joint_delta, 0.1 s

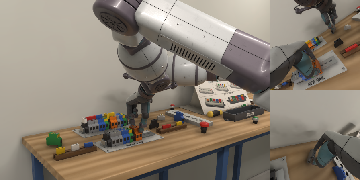R joints 124 -6 -90 43 50 -88 89, 994 121 52, 3 -2 -100, 78 -63 4, 18, tips 21 30 153, 24 82 155, 8 54 83. L joints -13 133 32 115 59 -47 90, 774 293 56, 4 2 -100, -98 -18 -4, 21, tips 22 -28 153, 23 -83 155, 9 -56 79. Torso joints 292. Camera -262 860 451, 86 -46 -20, -47 -88 2

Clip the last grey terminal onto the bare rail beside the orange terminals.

R500500500501500500500485t502517496i502483495m500500498 L503501500499506500496501t500501500i500500500m500500500
